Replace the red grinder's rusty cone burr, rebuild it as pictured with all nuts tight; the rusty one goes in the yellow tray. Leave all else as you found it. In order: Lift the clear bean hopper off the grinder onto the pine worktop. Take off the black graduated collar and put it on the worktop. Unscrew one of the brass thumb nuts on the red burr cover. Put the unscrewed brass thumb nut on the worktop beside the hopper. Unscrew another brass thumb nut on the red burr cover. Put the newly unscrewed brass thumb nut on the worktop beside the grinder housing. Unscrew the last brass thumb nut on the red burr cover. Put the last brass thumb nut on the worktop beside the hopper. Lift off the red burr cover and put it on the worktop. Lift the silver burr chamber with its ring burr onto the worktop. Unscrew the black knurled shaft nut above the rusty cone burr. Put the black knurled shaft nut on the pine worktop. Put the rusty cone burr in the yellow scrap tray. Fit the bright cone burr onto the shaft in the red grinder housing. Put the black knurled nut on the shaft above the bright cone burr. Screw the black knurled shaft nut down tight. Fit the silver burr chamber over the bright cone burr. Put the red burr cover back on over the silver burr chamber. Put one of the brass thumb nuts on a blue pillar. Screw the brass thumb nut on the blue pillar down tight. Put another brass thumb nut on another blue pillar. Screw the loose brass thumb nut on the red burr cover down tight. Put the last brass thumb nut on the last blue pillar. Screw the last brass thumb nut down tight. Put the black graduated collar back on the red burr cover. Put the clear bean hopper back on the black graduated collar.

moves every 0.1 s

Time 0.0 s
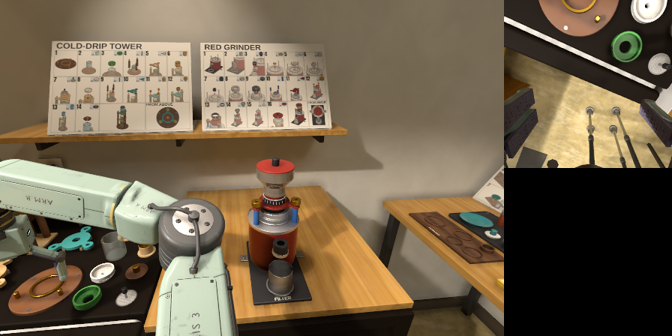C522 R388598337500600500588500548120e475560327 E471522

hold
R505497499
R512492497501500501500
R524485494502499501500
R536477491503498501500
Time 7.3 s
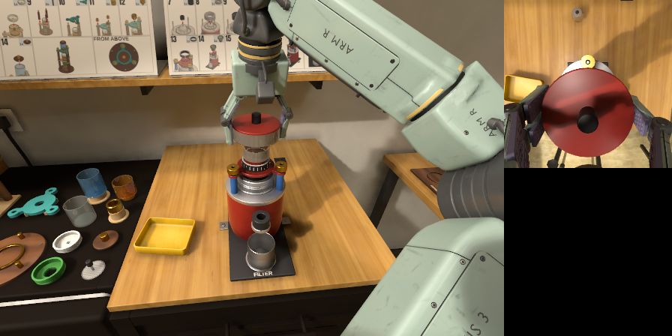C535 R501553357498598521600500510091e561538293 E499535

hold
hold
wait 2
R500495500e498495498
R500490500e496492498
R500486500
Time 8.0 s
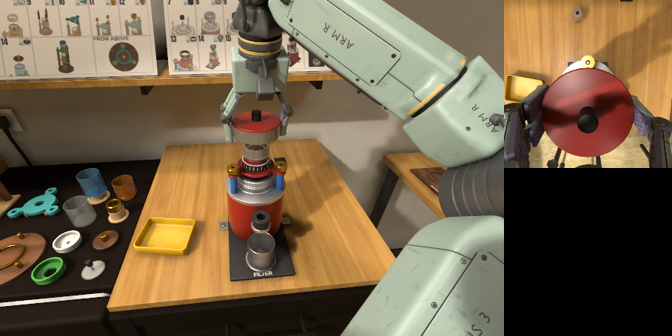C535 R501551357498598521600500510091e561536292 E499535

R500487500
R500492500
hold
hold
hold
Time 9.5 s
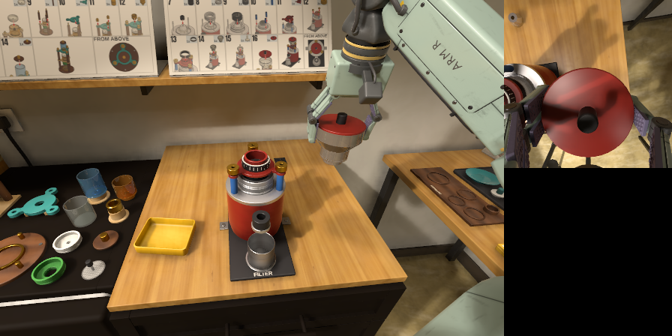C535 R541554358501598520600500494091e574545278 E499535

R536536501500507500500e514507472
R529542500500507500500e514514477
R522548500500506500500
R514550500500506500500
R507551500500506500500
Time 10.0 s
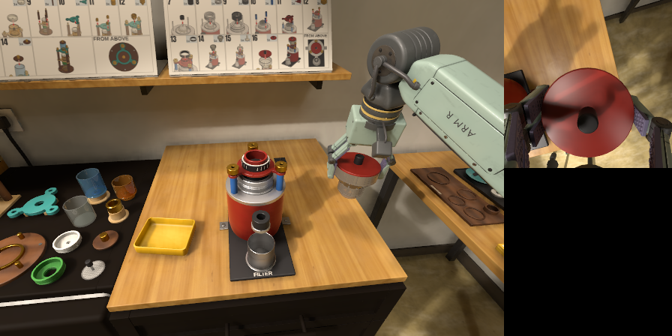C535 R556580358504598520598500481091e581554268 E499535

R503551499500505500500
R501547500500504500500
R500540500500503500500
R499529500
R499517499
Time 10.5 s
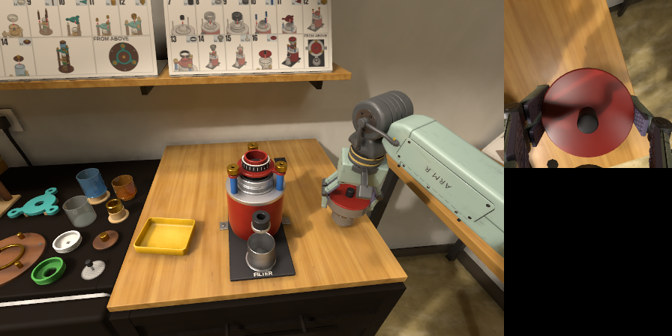C535 R556601358505598520597500475091e584565265 E499535

R500507500
hold
R500500500
hold
R500501500500500500523
hold
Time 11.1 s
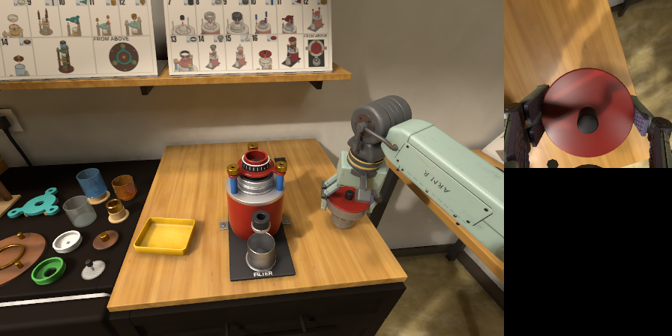C535 R556602358505598520597500476091e585566265 E499535

hold
hold
hold
hold
hold
hold
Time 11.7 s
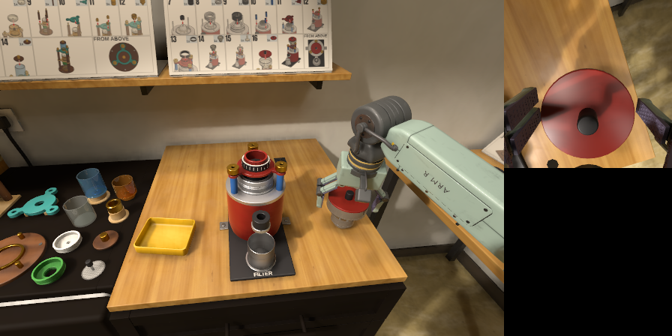C535 R556602358505598520597500476114e585566265 E499535

R500490500
R500480500
R500472500
R500467500
R498458500499499500500
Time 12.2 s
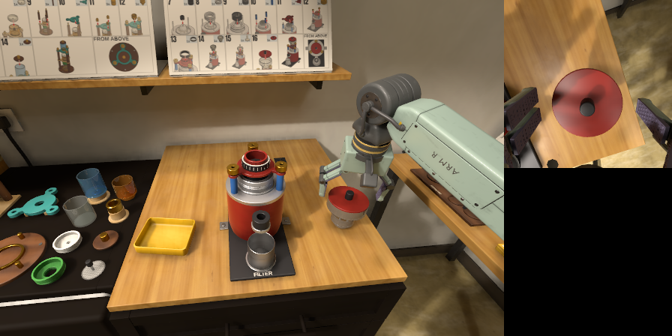C535 R556593358505598520597500476114e583560266 E499535

R495453500498498501464
R488451500496497501500
R479451500495496501500
R467459500495495500500
R458467500495495500500
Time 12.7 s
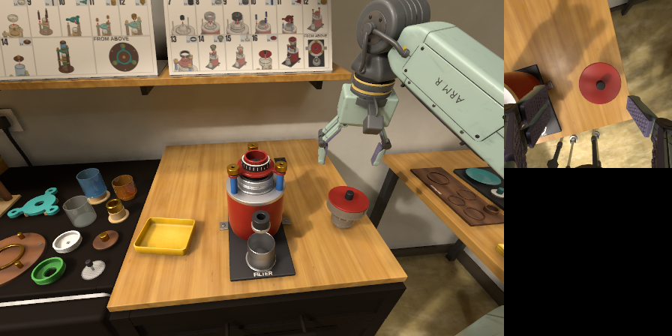C535 R547566358502599514598500482091e576546274 E499535

R451479500495495501500
R447488500495495501500
R444495500495495501500
R444499500495496501500
R446500500496496501500
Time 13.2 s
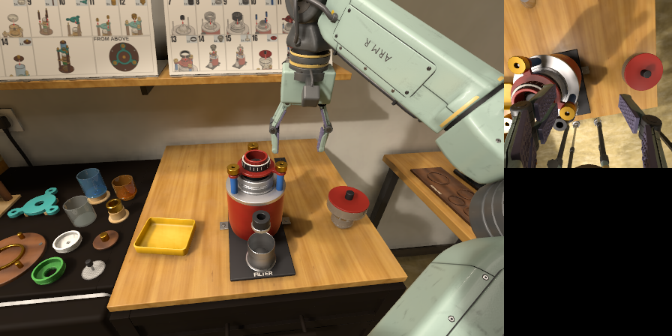C535 R519560358501600505600500490078e565539288 E499535

R448500500496496500500e476490523
R461500500497497500500e481491516
R473500500498498501500
R488500500
R496501500
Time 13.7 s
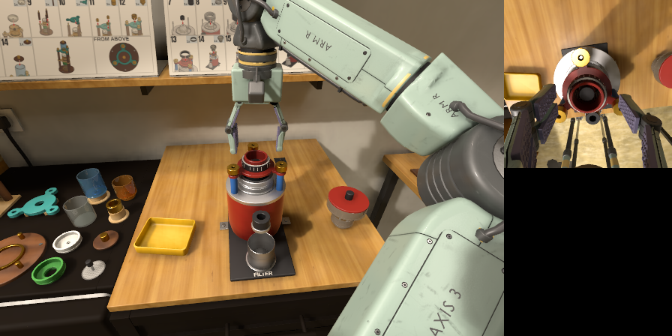C535 R501560358500600500600500495078e556535297 E499535

hold
hold
R500507500500500500490
R500514500
R501518501
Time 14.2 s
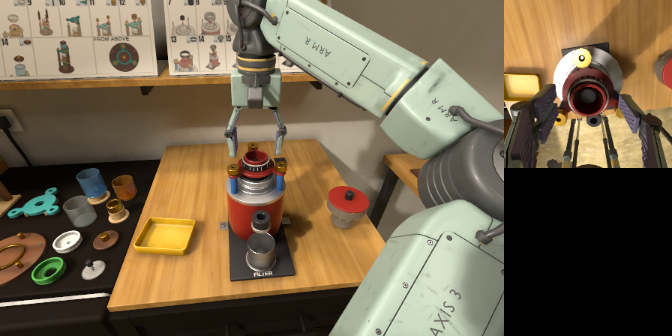C535 R501562358500600500600500495078e557537297 E499535

R501516501
R500510500
hold
hold
R500500500500500500486
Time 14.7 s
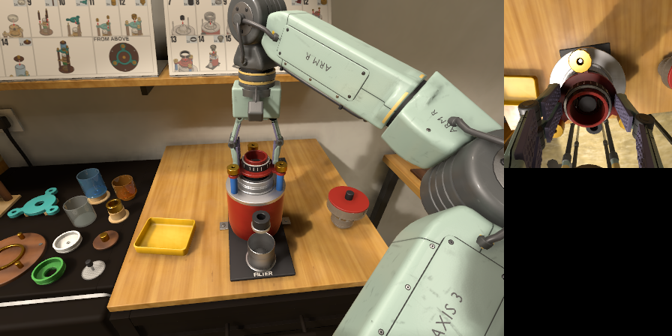C535 R501567358500600500600500495068e559539297 E499535

hold
hold
hold
hold
R500500500500500500494
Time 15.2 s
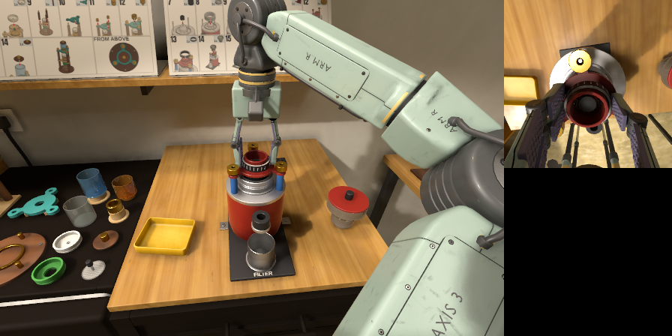C535 R501567358500600500600500495058e559539297 E499535

hold
hold
R500492500
R500484500
R500481500
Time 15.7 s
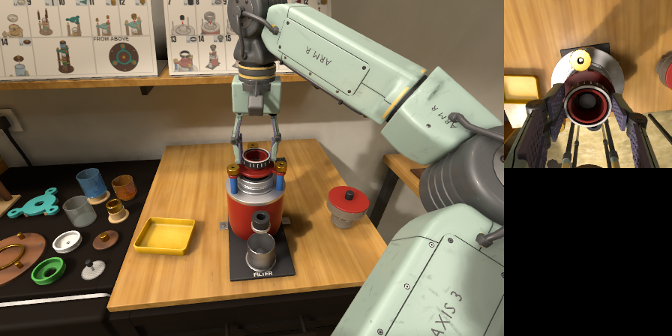C535 R501564358500600500600500495058e558537297 E499535

R500483500
R500490500
hold
R500500500
hold
R500500501
R501500508500503500500
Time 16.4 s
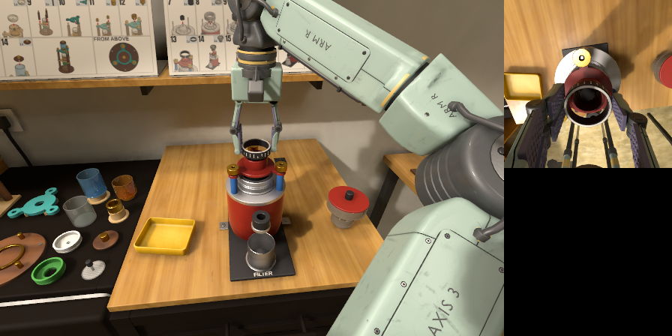C535 R501559358500600500600500495058e556536297 E499535

R503500518500508500500
R504500532500513500500
R506501543501518500500
R507503549501521500500
R507508550501523500500
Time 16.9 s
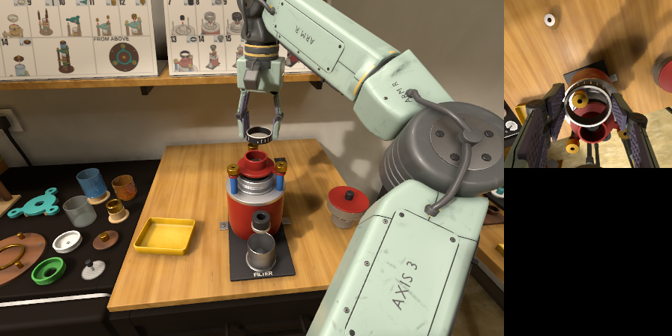C535 R503560376499600499595500470058e547535306 E499535

R506519546501526499500
R505531538501527499500
R504542525501525499500
R502549513501523500500
R501553505501521500500e517517498
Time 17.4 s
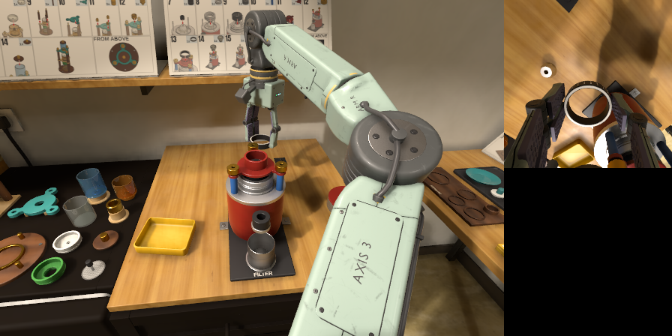C535 R506574392500600499575499434058e541543314 E499535

R501553502501520500500
R500553500501519500500
R500551499500518501500
R500548499500517501500
R500541500500514500500
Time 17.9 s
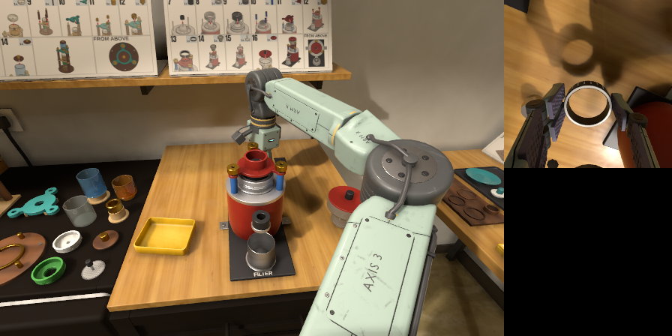C535 R506605393500600500544500410058e549552314 E499535

R500528500500507500500
R499517500
R500508500
R500501500500500500512
hold
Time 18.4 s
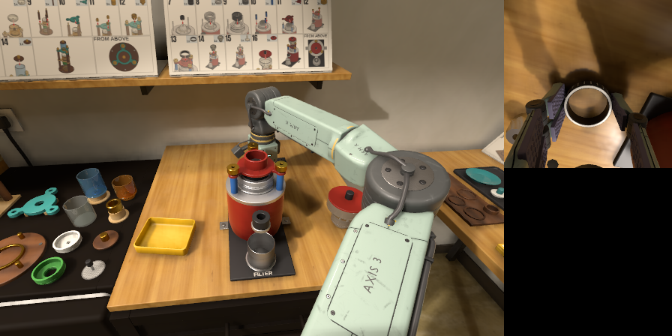C535 R506613393500600500538500408058e550556314 E499535

hold
hold
R500500500
hold
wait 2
R500491500
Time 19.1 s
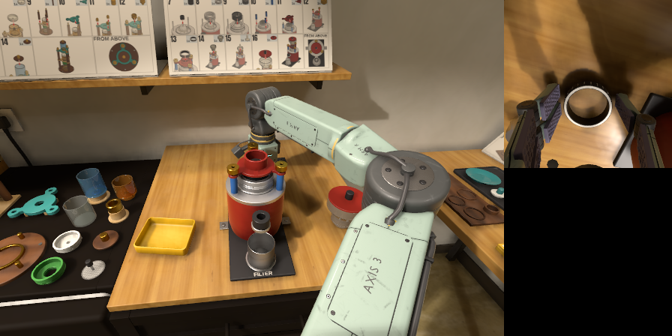C535 R506613393500600500538500408070e550556314 E499535

R500479500500500500468
R500463500500501500500
R500452500500502500500
R500447500500502500500
R500444499500502500500
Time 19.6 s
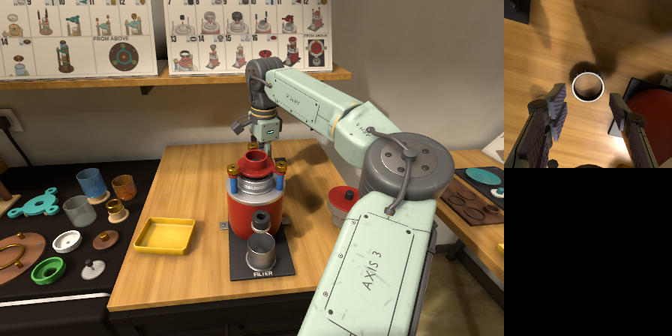C535 R506593393500600500536500407051e546547313 E499535

R499446496500502500500
R496447492500502500500
R493450483500503499500
R490455473500503499500
R487464463500503500500e508484484
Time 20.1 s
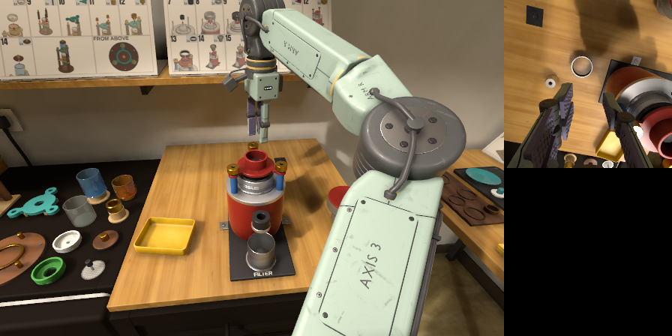C535 R503566385500600501532500405038e541535309 E499535

R484476456499503500500e515490482
R482487451499503500500e519493479
R481494448e521501483
R482498449499502500500e519504485
R483501453
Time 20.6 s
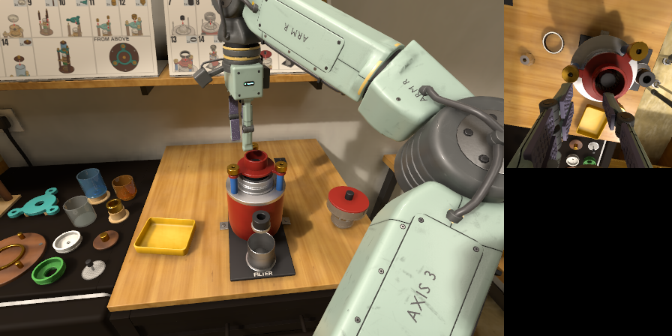C535 R494558360501600501528501404038e551532299 E499535

R486501463499502501500
R490501474
R496501487
hold
hold
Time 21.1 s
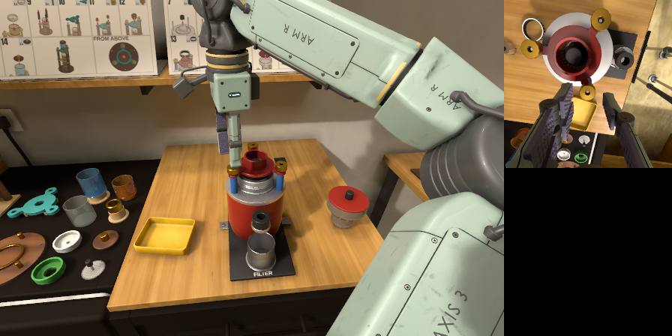C535 R489559348500600501526501403038e554531295 E499535

R500500500499500500500
R500502500499500500494
R499508500
R499515501
R500518501
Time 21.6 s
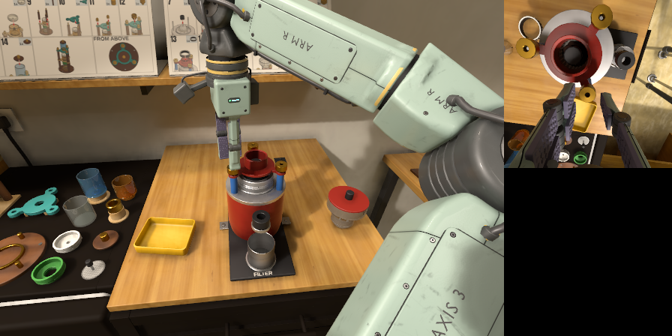C535 R489561348500600500526500403032e555532295 E499535

R500517500
R500510500
hold
R500500500
R500500500500500500482
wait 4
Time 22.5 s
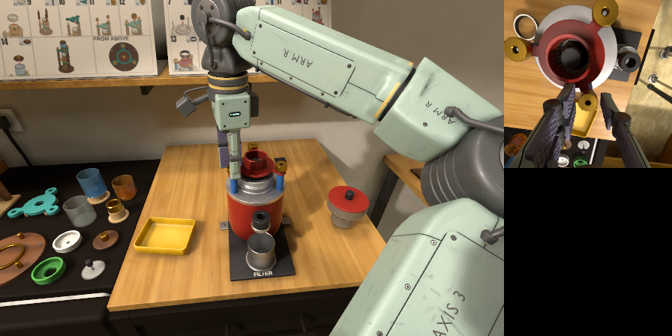C535 R489566349500600500526500403032e556534296 E499535

hold
hold
hold
hold
hold
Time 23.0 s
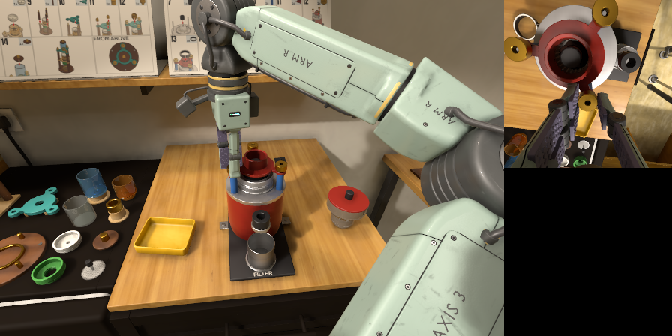C535 R489566348500600500526500403023e556534296 E499535

hold
hold
R500500500500476500500
R500500500500451500500
R500500500500439500500e500524519
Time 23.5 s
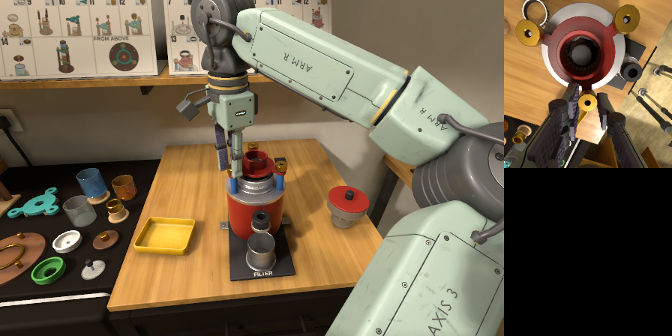C535 R489566348500600500557500418023e557539299 E499535

R500500500500438500500e500513510
R500500500500439500500e500504503
R500500500500438500500e499503503
R500500500500439500500e499500501
R499500500500441500500e499505504
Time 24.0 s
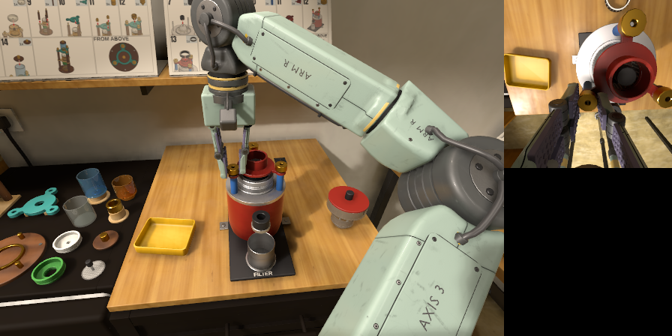C535 R489566348500600500599500516023e557543302 E499535

R499500500500458500500
R499500500500479500510
R500500500500514500507
R500500500500545500500
R500500500500559500500e500473481
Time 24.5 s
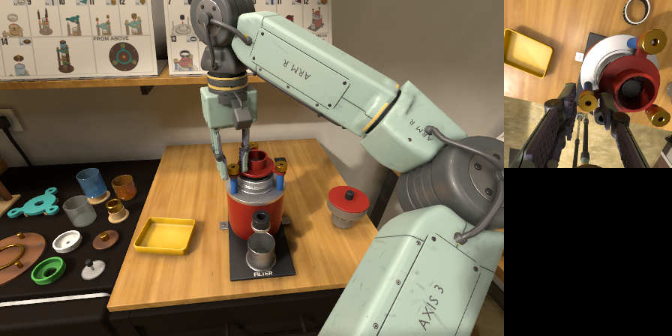C535 R489566349500600500594499533030e557542301 E499535

R500500500500560500500
R500500500500560500500e499482486
R500499500500561501500e499491493
R500500500500562501500e501498497
R500500500500558500484e501502501
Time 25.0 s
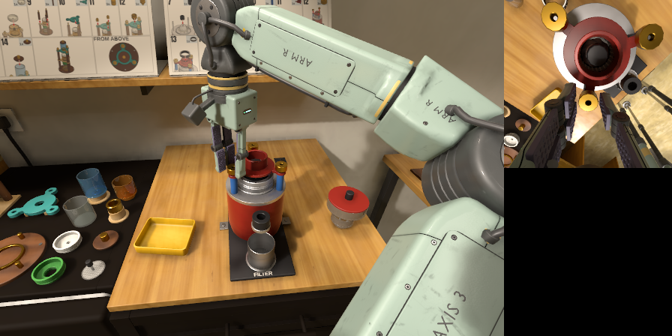C535 R489566348500600500563500423030e556534295 E499535

R500500500500542500500
R500500500500520500500
R500500500500485500500
R500500500500456500500
R500500500500441500500
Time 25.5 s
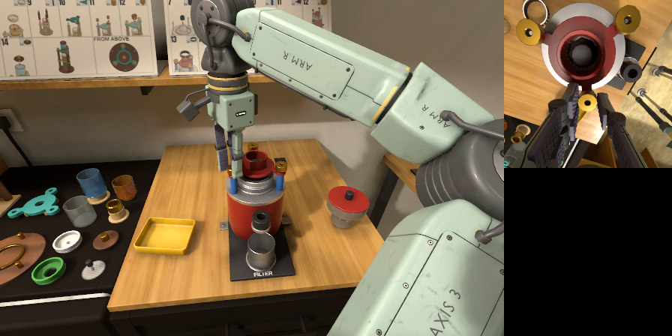C535 R489566348500600500557499418023e557538298 E499535

R500500501500439500500e500519514
R500500501500438500500e499511508
R500500501500438500500e500503502
R499500500500439500500e500499499
R499500500500442500500e500503502
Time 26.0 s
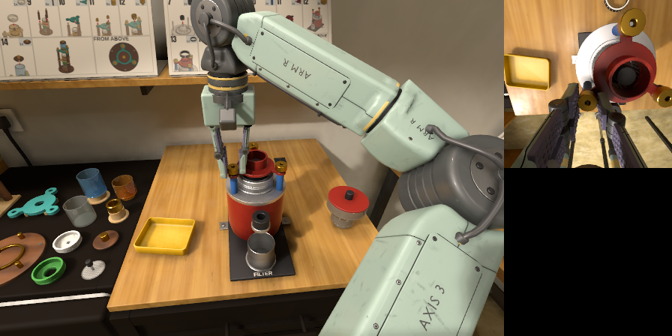C535 R489566348501600500599499515023e557543302 E499535

R499500500500457500500
R499500500500480500510
R499500500500515500507
R500500500500545500500e501479485
R501499500500559500500
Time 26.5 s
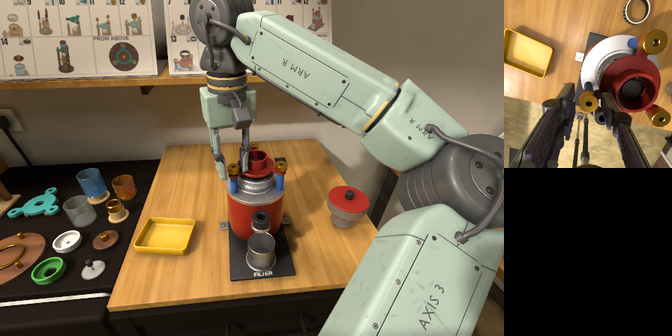C535 R489566349501600500597499523033e557541301 E499535

R500499500500560500500
R500500500500562500500e499484488
R500500500500562500500e500494494
R501500500500562501500e501501499
R500500500500558500484e501500499
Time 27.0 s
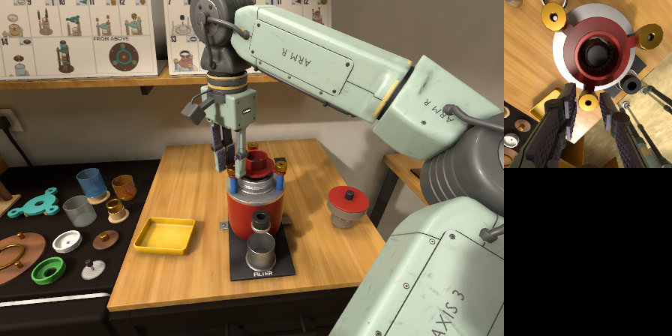C535 R489566349500600499563499423030e556534296 E499535

R500500500500542500500
R500500500500523500500e501501500
R500500500501510500500
hold
R499500500500500500500
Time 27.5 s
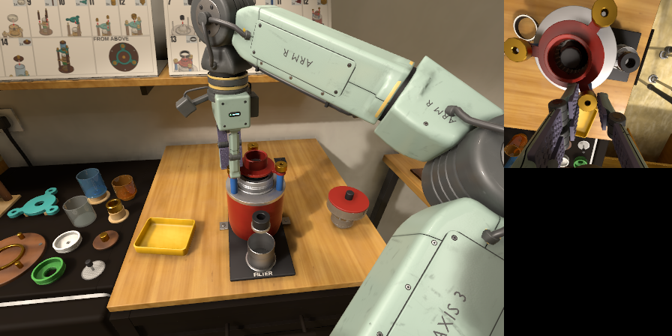C535 R489566348500600500525500403023e556534295 E499535

hold
R500500500500496500500
R500500500500475500500
R500500500500452500500
R499500500500441500500
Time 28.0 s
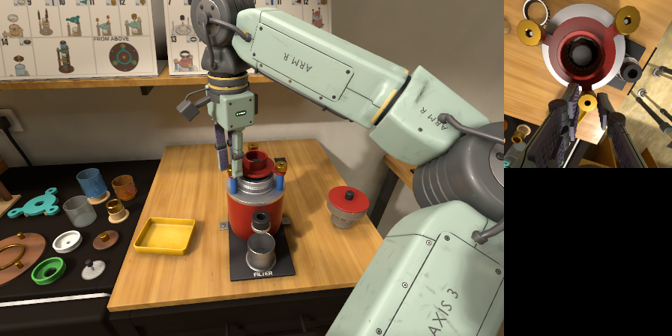C535 R489566348500600500557500418023e557539299 E499535

R499500500500439500500e499515512
R499500500499439500500e499504503
R500500500499438500500e500503502
R500500500500439500500e500500500
R499500500500443500500e500505504
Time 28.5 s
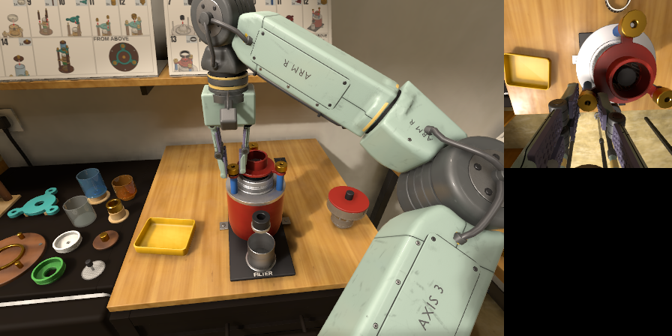C535 R489566348500600500599500516023e557543302 E499535

R499500500500459500500
R499500500500480500510
R500500500500514500507
R500500500500544500500
R500499500500560500500e500472480
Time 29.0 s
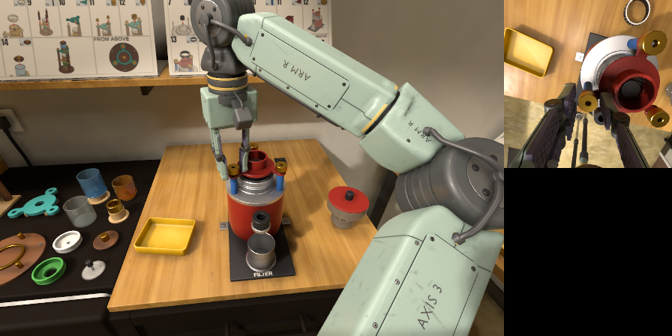C535 R489566349500600500594499534030e557543302 E499535

R500500500500562500500
R500500500500562500500e498477483
R500500500500561501500e499491492
R500500500500561501500e500498497
R500500500500558500484e501503501
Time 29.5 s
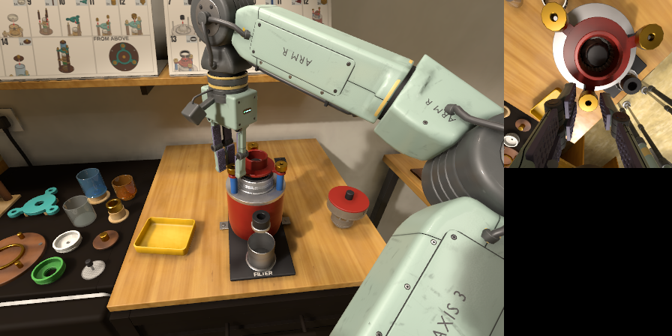C535 R489566349500600500572500430030e556534295 E499535

R500499500500542500500e501501501
R500500500500521500500
R500500500500485500500
R500500500500455500500
R500500500500442500500
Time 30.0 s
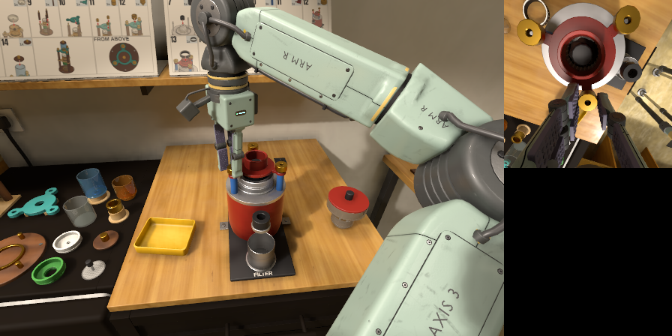C535 R489566348500600499557499418023e557538298 E499535

R500500500500439500500e500518513
R500500500500439500500e500509506
R500500500500440500500e500503502
R500500500500439500500e500499499
R500500500500442500500e500503502
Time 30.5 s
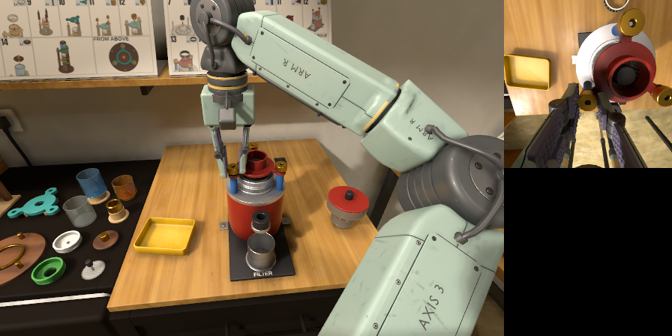C535 R489566348501600500600499504023e557543302 E499535

R500500500500457500500
R499500500500481500510
R499500500500515500507
R499500500500544500500e501479485
R500500500500558500500
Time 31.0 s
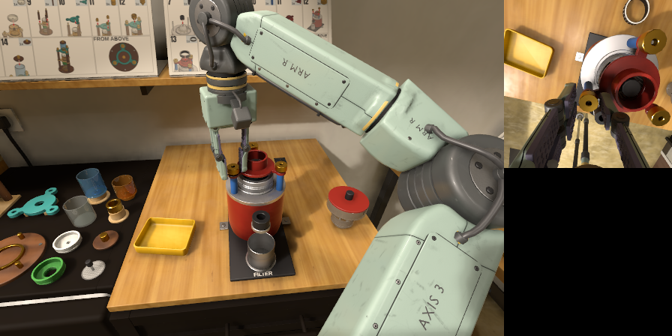C535 R489566348501600500597499523030e557541301 E499535

R501499500500561500500
R501500500500562501500e499482485
R500500500500561501500e500495495
R500500500500561500500e500498498
R500500500500558500484e500500500
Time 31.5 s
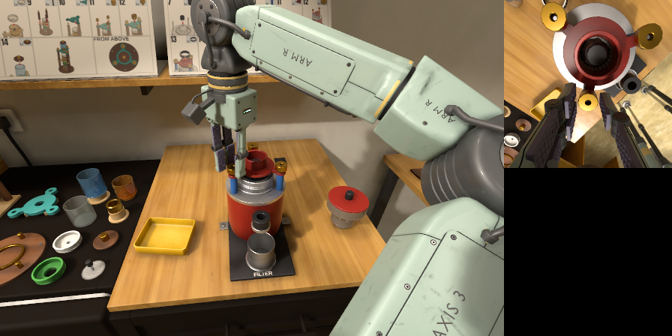C535 R489566348500600500563499422030e556534295 E499535

R500500500500542500500
R500500500500519500500e501505503
R500499500500485500500
R500499500500456500500
R500499500500442500500
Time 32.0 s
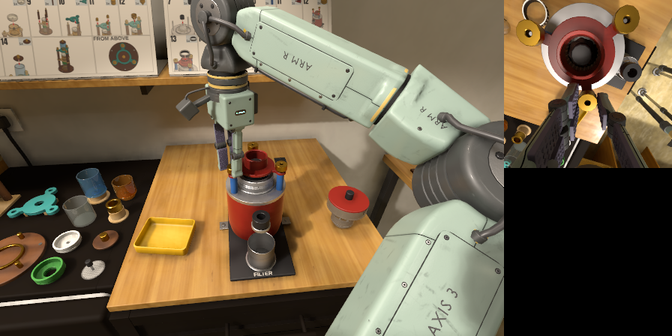C535 R489566348501600500556499417023e556539299 E499535

R500499500500438500500e500517513
R500499500500439500500e500505504
R500499500500439500500e500497498
R500499500500439500500e500498498
R499499500500441500500e500501500
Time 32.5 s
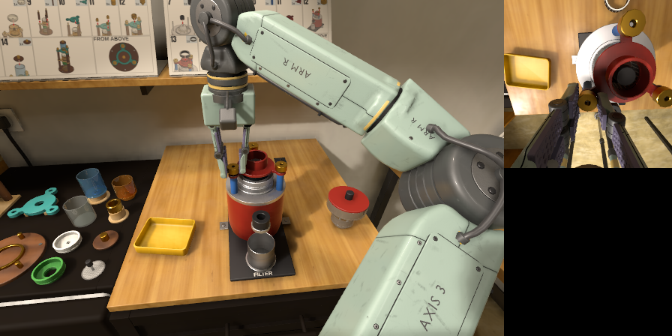C535 R489566348501600500599499516023e557543302 E499535

R499499500500458500500
R499499500500479500510
R499499500500515500507e500491494
R500500500500544500500
R501500500500559500500
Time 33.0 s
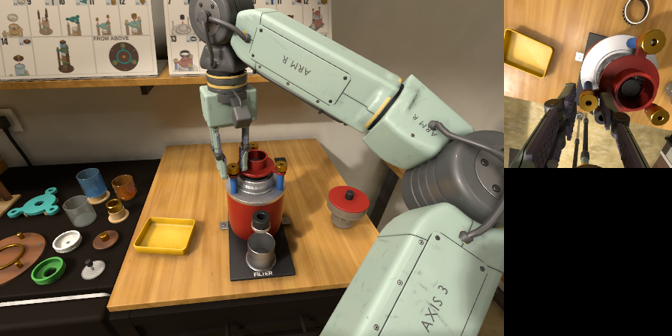C535 R489566349501600501597499523030e557540300 E499535

R500500500500561501500
R500500500500561501500e499484488
R500500500500562500500e500495496
R500500500500561500500e500503502
R500500500500557500484e500500499
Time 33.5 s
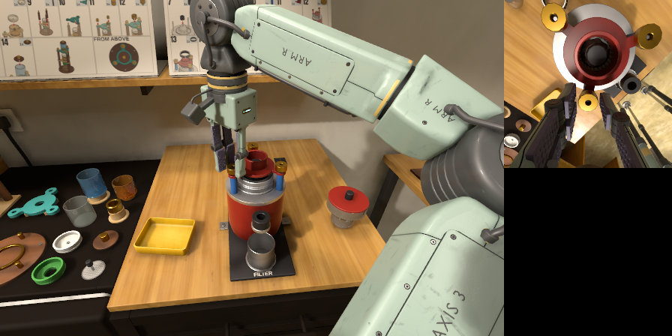C535 R489566349500600500563500422030e556534296 E499535

R500500500500542500500e500500500
R500500500500524500500e501505504
hold
R500500500500503500500
hold
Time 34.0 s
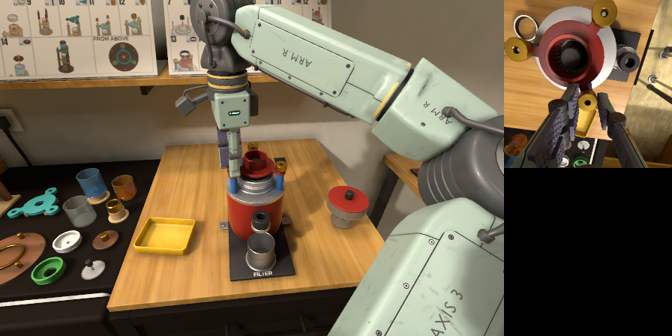C535 R489566348501600500525500403023e556535296 E499535

hold
R500500500500475501500
R500500500500450501500
R500500500500440500500e500525519
R500500500500439500500e499513510
